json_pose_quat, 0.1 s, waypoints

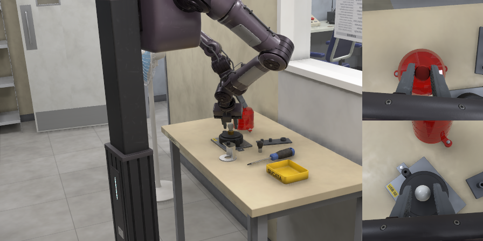R 389 111 860, 39 40 -83, 72 -69 0, 35. L 529 209 905, 44 -16 -89, -33 -94 0, 25. Base. Camera -651 -1378 1476, 45 84 -31, 87 -49 -5
{"right": {"position": [0.389, 0.111, 0.860], "rotation": [0.113, -0.880, -0.375, -0.271], "gripper": 0.035}, "left": {"position": [0.529, 0.209, 0.905], "rotation": [0.041, 0.957, -0.165, 0.236], "gripper": 0.025}, "base": [0.000, 0.000, 0.000]}

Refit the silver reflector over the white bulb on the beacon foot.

{"right": {"rotation": [0.112, -0.883, -0.372, -0.265], "gripper": 0.054}, "left": {"position": [0.528, 0.208, 0.905], "rotation": [0.041, 0.958, -0.164, 0.232], "gripper": 0.001}, "base": [0.000, -0.001, 0.000]}
